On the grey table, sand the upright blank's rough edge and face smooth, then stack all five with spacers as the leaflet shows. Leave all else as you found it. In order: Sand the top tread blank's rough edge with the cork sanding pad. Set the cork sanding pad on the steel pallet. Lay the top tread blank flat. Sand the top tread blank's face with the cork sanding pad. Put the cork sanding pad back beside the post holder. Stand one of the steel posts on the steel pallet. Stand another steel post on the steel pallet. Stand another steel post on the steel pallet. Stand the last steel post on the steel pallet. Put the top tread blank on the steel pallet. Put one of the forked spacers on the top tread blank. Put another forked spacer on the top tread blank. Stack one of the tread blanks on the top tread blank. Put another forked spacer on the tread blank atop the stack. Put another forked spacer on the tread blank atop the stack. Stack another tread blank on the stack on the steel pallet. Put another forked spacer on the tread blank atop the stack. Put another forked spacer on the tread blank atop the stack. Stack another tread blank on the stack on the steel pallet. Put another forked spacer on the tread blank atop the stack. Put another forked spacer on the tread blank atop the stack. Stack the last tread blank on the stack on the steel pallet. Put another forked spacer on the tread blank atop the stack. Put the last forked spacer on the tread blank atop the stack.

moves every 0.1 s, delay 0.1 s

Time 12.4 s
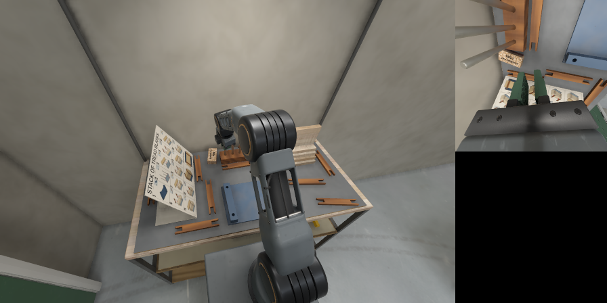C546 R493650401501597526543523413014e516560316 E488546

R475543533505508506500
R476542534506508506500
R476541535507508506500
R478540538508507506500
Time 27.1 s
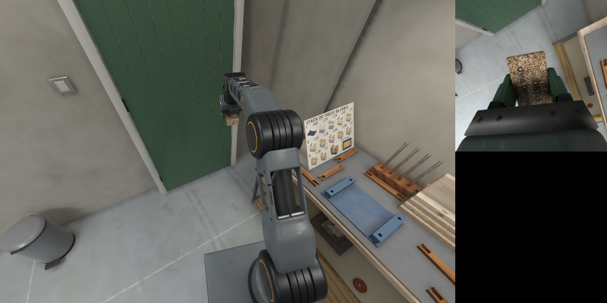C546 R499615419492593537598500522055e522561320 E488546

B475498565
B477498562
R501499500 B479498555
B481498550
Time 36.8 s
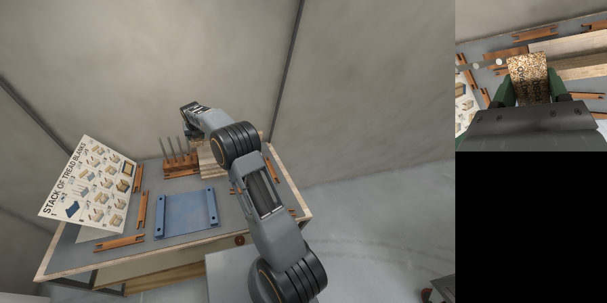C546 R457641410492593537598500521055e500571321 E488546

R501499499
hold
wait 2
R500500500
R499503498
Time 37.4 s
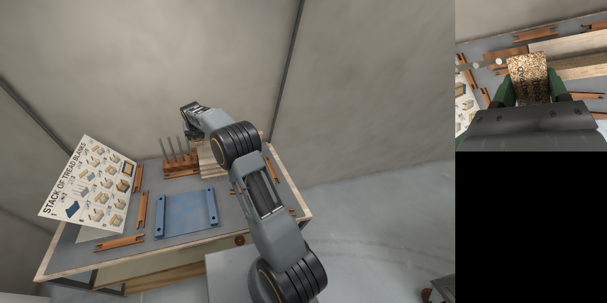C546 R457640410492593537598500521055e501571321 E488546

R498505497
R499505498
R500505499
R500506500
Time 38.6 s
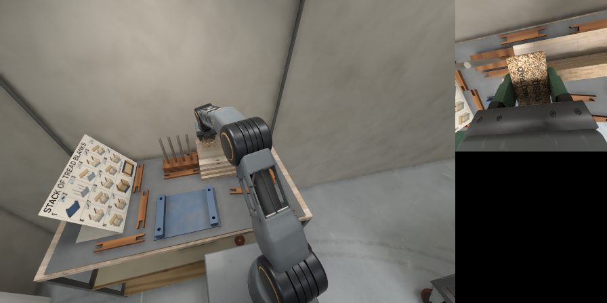C546 R473643413492592537598500522055e507568322 E488546

R554506512
R554506512
R554506511
R554506511
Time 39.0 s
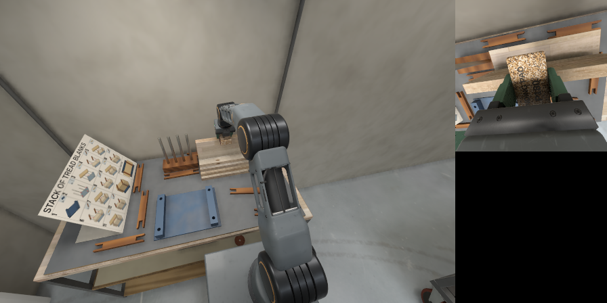C546 R494643418492592537598500522055e517566323 E488546

R554506511
R554506511
R554506511
R554507511
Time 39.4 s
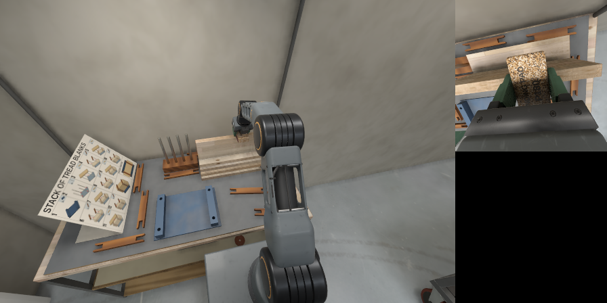C546 R516643422492592537598500522055e526567325 E488546

R554507511
R554506511
R531506506
R490506498
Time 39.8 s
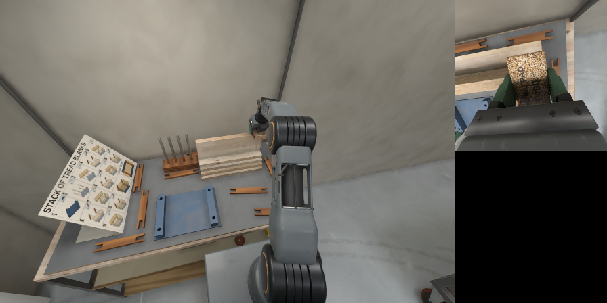C546 R537643427492593537598500522055e536571329 E488546

R458506491
R445506489
R444506488
R444506488
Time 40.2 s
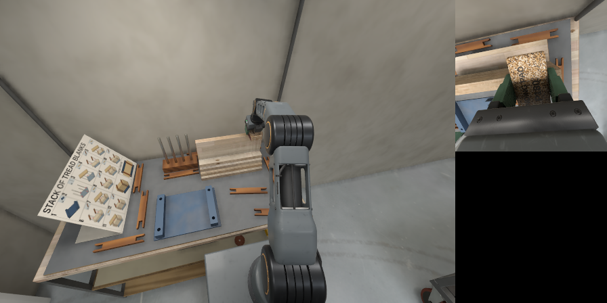C546 R526643424492592537598499521055e531568327 E488546

R444506488
R444506488
R445507488
R445507488
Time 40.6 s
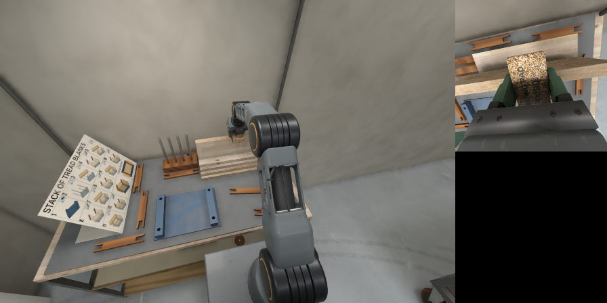C546 R504643420492592537598500521055e521566324 E488546

R445506489
R446506489
R445506488
R445506488
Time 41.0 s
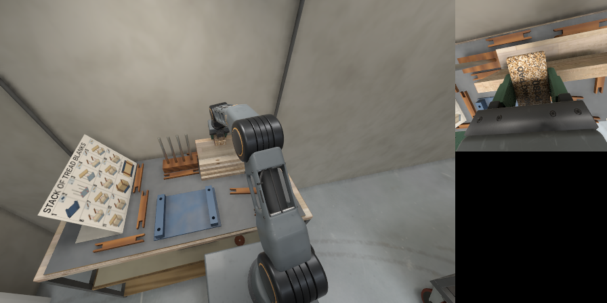C546 R482643415492592537598500521055e511567322 E488546

R445507488
R445507488
R468507493
R509507502
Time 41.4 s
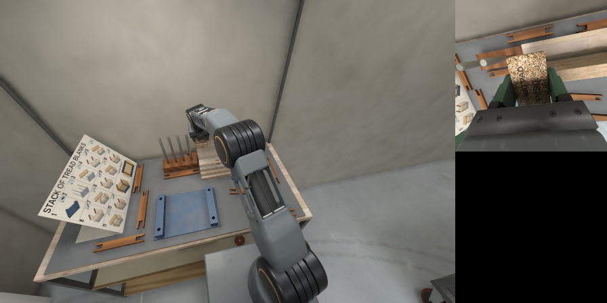C546 R459643410492592537598500521055e501571321 E488546

R541506509
R556506512
R556506512
R556507512
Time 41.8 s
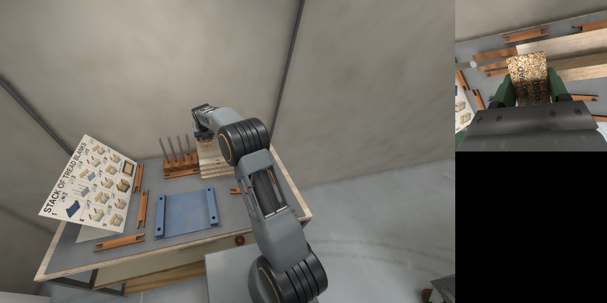C546 R470643413492592537598500522055e506569322 E488546

R557506512
R557506511
R555506511
R554506511
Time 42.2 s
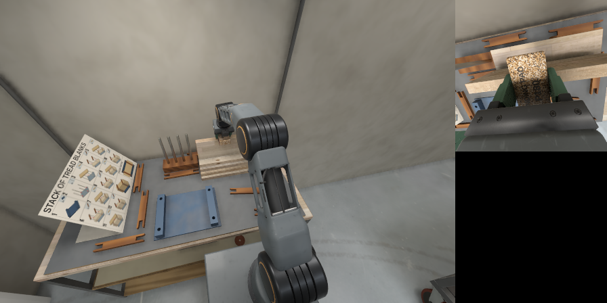C546 R493643417492592537598500522055e516566323 E488546

R555506512
R556506512
R556506511
R555506511
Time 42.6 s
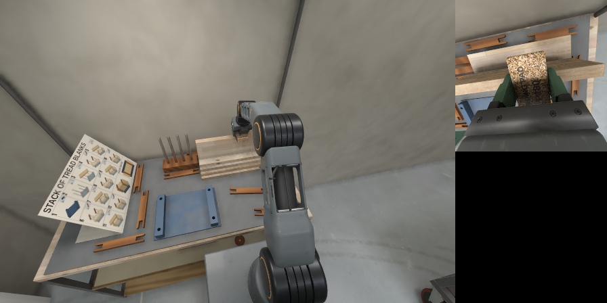C546 R515643422492592537598500522055e526567325 E488546

R556506512
R556506512
hold
R492507498
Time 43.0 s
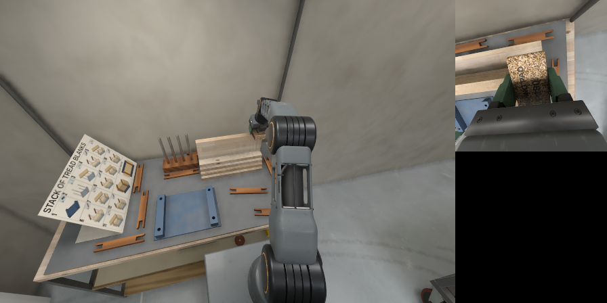C546 R537643427492593537598500522055e536571328 E488546

R460506491
R446506489
R445506489
R446506488
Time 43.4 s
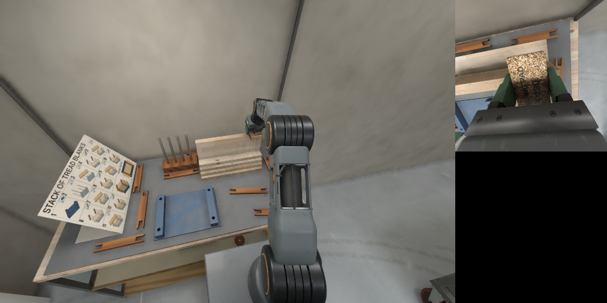C546 R527643425492592537598499521055e531568327 E488546

R446506488
R446506488
R447506489
R447507489
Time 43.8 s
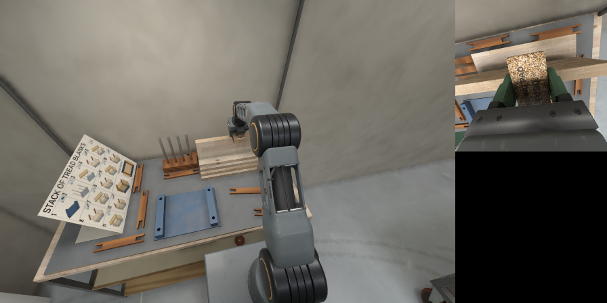C546 R505643420492592537598499521055e521566324 E488546

R447507489
R447507488
R447507488
R447506489
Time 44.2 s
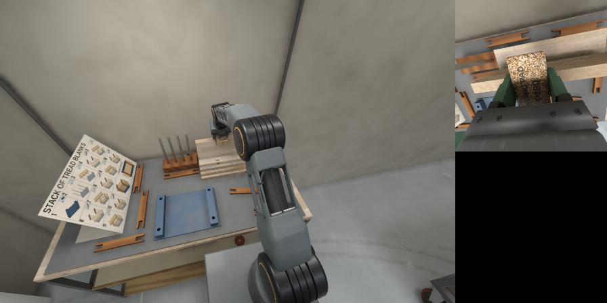C546 R484643415492592537598500521055e512567322 E488546

R447506489
R446506489
R458506491
R478506495
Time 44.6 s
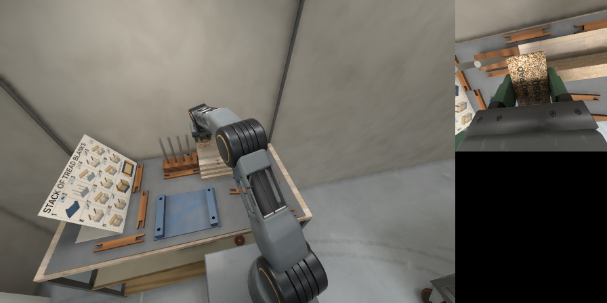C546 R462643411492593537598500521055e502570321 E488546

hold
hold
R502506500
R519506504
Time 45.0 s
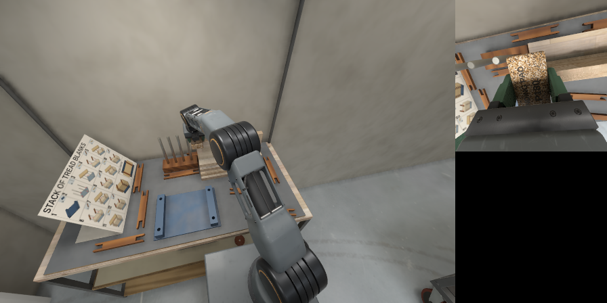C546 R457643410492592537598500521055e500572321 E488546

R540506508
R553506511
R554506511
R554506511
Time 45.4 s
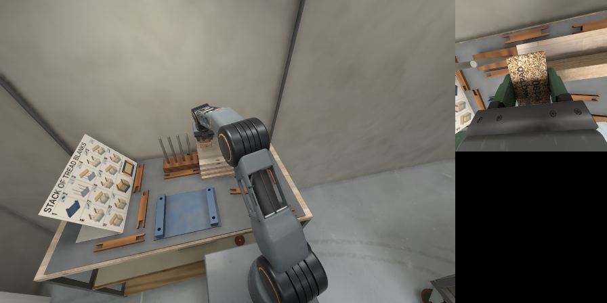C546 R470643412492592537598500522055e506569322 E488546

R555506511
R554506511
R552506511
R553506511
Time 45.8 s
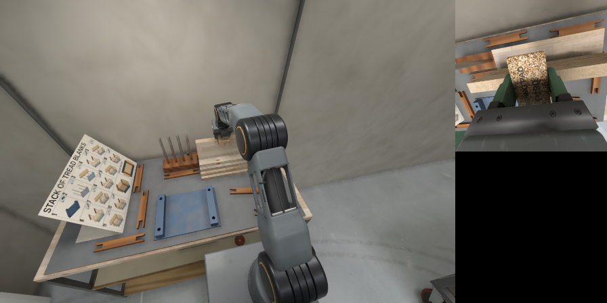C546 R491643417492592537598500522055e516566323 E488546

R554507512
R554506512
R553506511
R554506511
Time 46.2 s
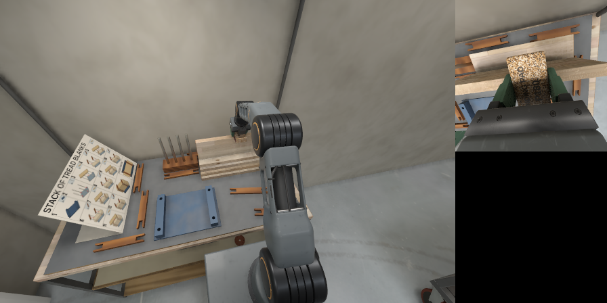C546 R513643422492592537598500522055e525567325 E488546

R554506511
R554506511
R546506509
R511506502
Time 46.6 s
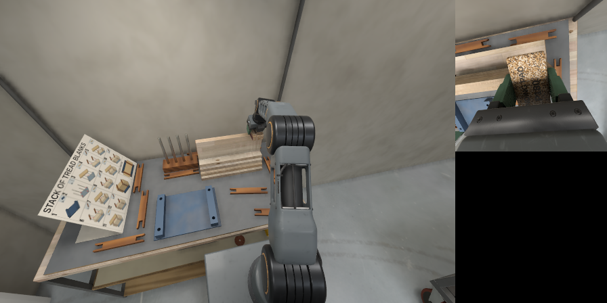C546 R534643426492592537598500522055e534570328 E488546

R472506494
R448506489
R443506488
R444507488
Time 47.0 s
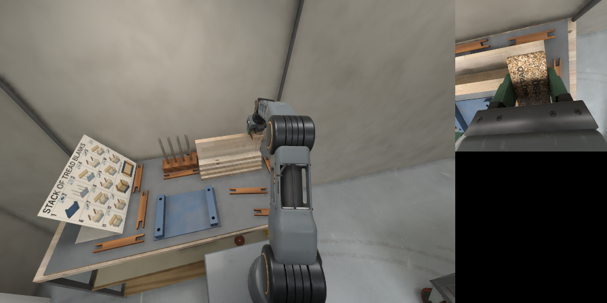C546 R529643425492592537598499521055e532569327 E488546

R444507488
R444506488
R445506488
R446507488
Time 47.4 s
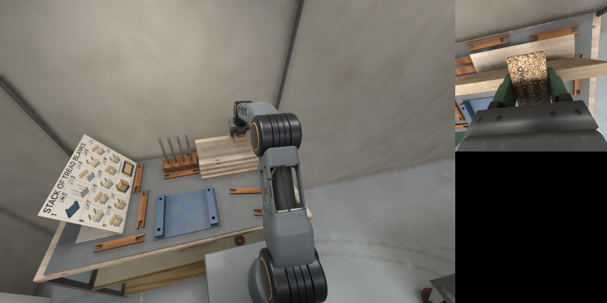C546 R506643420492592537598499521055e522566324 E488546

R445506488
R445506489
R445506489
R445506488
